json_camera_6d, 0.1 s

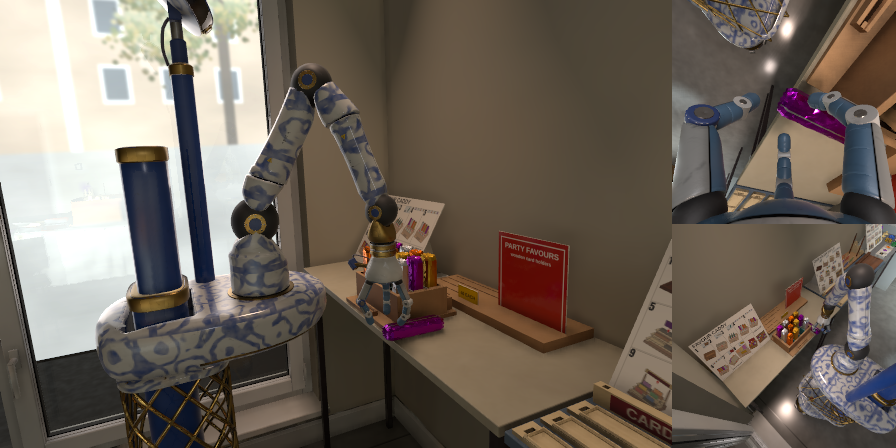R 118 216 948, 6 98 18, 94 -12 33, 62, tips 0 -39 147, 34 20 147, -34 20 147. Base. Camera 449, -5 -98 -18
{"arm": {"position": [0.118, 0.216, 0.948], "rotation": [-0.344, -0.145, 0.928, 0.937, -0.120, 0.328], "gripper": 0.062, "thumb": [0.000, -0.039, 0.147], "index": [0.034, 0.020, 0.147], "middle": [-0.034, 0.020, 0.147]}, "base": [0.000, 0.000, 0.000]}

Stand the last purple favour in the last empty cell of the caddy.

{"arm": {"position": [0.119, 0.220, 0.948], "rotation": [-0.343, -0.146, 0.928, 0.937, -0.119, 0.328], "gripper": 0.062, "thumb": [0.000, -0.039, 0.147], "index": [0.034, 0.020, 0.147], "middle": [-0.034, 0.020, 0.147]}, "base": [0.000, 0.000, 0.000]}
